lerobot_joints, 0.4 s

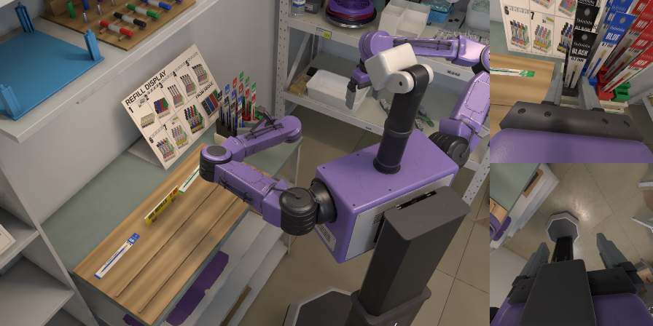R joints 151 50 58 119 -15 -110 93, 383 -182 297, 0 0 -100, 0 -100 0, 94. L joints 87 29 77 105 -19 122 67, 604 147 122, 78 45 -43, 49 -87 0, 32. Torso joints 759. Base. Camera -520 662 1265, 62 -28 -73, -43 -90 -1
{"right_j1.pos": 150.5, "right_j2.pos": 50.2, "right_j3.pos": 58.1, "right_j4.pos": 118.6, "right_j5.pos": -15.1, "right_j6.pos": -109.6, "right_j7.pos": 92.9, "right_grip.pos": 100, "left_j1.pos": 86.9, "left_j2.pos": 29.2, "left_j3.pos": 76.9, "left_j4.pos": 104.5, "left_j5.pos": -19.2, "left_j6.pos": 121.5, "left_j7.pos": 67.3, "left_grip.pos": 34, "t1.pos": 759.4, "forward.pos": 0.0, "left.pos": 0.0, "turn_left.pos": 0.0}

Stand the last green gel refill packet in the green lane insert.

{"right_j1.pos": 150.5, "right_j2.pos": 50.2, "right_j3.pos": 58.1, "right_j4.pos": 118.6, "right_j5.pos": -15.1, "right_j6.pos": -109.6, "right_j7.pos": 93.0, "right_grip.pos": 100, "left_j1.pos": 83.6, "left_j2.pos": 44.2, "left_j3.pos": 85.3, "left_j4.pos": 116.4, "left_j5.pos": -4.2, "left_j6.pos": 106.8, "left_j7.pos": 61.0, "left_grip.pos": 34, "t1.pos": 759.4, "forward.pos": -0.1, "left.pos": 0.0, "turn_left.pos": 0.0}
